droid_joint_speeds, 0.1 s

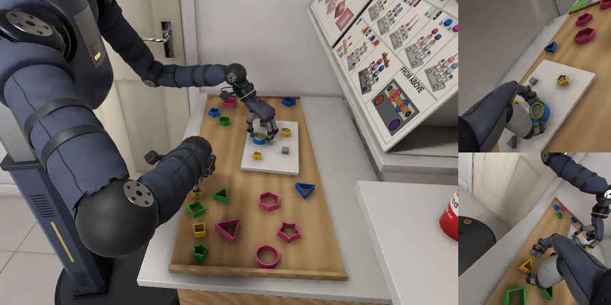R joints 56 56 -99 121 65 -34 -20, 327 -112 48, 0 0 -100, 9 100 0, 36, tips 15 21 125, 24 72 125, 6 72 125, -10 41 66, -22 40 59. L joints 22 19 -30 92 34 -63 -9, 553 100 45, 2 -3 -100, -79 61 -4, 42, tips 16 -16 124, 24 -74 125, 6 -72 125, -10 -43 56, -22 -42 51. Torso joints 757. Base. Camera 336 -756 660, 10 78 -62, 99 -13 0

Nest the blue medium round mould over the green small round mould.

[-0.10, -0.08, -0.04, -0.17, -0.04, 0.11, -0.07, 0.71, 0.001, 0.026, 0.000, 0.000, -0.032, 0.000, 0.000, -0.029, 0.000, 0.000, 0.000, 0.000, 0.000, 0.000, 0.000, 0.01, 0.02, 0.01, 0.06, 0.01, -0.05, 0.02, 0.54, 0.000, 0.013, 0.001, -0.001, -0.013, 0.000, 0.007, -0.012, 0.002, 0.000, 0.000, 0.000, 0.000, 0.000, 0.000, 0.000, 0.000, 0.000, 0.00]
